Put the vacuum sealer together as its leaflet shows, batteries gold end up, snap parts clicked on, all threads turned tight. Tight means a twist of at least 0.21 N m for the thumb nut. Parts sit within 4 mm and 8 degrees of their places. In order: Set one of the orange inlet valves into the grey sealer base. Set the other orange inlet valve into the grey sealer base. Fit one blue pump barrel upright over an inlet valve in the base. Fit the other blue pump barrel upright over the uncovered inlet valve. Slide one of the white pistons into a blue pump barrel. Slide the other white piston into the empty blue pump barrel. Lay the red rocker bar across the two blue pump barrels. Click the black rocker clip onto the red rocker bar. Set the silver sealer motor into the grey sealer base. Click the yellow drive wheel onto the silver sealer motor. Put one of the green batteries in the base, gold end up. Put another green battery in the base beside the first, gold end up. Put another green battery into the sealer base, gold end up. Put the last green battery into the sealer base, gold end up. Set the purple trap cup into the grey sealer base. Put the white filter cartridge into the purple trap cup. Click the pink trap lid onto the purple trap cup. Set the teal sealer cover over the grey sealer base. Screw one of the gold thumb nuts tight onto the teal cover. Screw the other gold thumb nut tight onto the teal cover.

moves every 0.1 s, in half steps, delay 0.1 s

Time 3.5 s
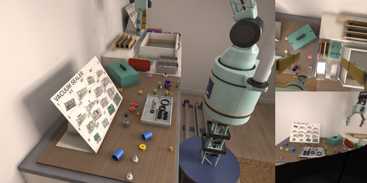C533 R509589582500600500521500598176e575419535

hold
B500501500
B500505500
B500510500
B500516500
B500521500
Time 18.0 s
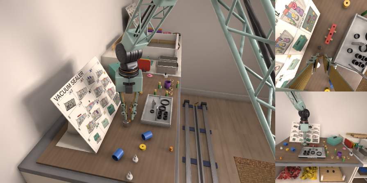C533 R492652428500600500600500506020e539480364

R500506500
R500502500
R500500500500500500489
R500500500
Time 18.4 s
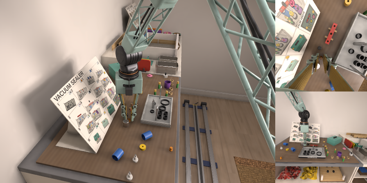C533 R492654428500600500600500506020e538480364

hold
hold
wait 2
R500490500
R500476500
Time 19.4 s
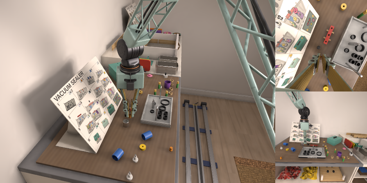C533 R495646428500600500600500506011e541477361

R587472543
R597476546
R594482543
R583490537
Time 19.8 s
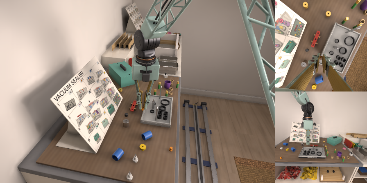C533 R513640437499600500600501506011e553473363

R557502527
R534516519
R512524508
R504526501
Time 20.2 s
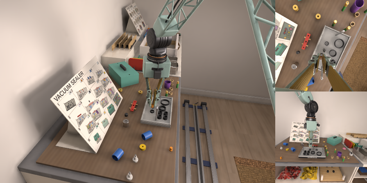C533 R523642443499600499600501506011e559474367

R499520498
R500514500
R500508500
hold
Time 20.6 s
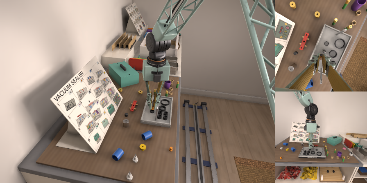C533 R523645442500600500600500506011e558475368

R500504500
hold
hold
hold
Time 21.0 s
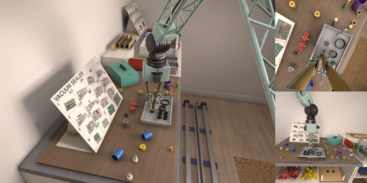C533 R524646442500600500600500506011e558475369

R500502500
R499506502
R499506502
R500506500
R501508498
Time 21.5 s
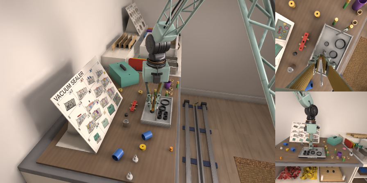C533 R523647443500600500600500506011e558476369

R500510500
R500512500
R500510500
hold
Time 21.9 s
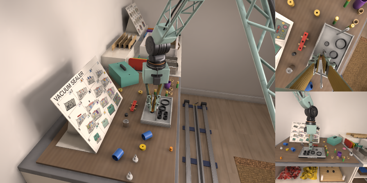C533 R523649442500600500600500506011e557477371

hold
R500500500500500500510
hold
hold
hold
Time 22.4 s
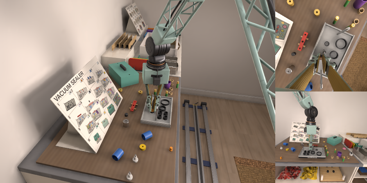C533 R523649442500600500600500506015e557477371

hold
hold
hold
hold
